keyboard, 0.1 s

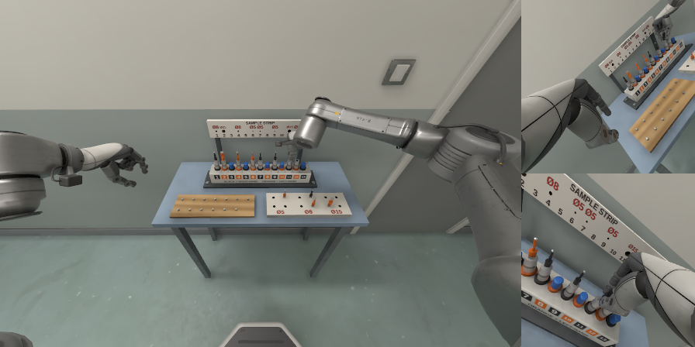R 126 454 588, 1 99 15, 0 -15 99, 0, tips 16 38 134, 17 61 136, 7 48 71, -11 45 63. L -361 363 369, 7 98 19, -33 21 -92, 18, tips 15 -27 134, 17 -75 136, 7 -47 80, -11 -44 71. Base. Head 0 43. Camera 593, 0 69 72, 100 0 0

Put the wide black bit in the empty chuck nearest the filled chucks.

R> f1 w1 k1 x1
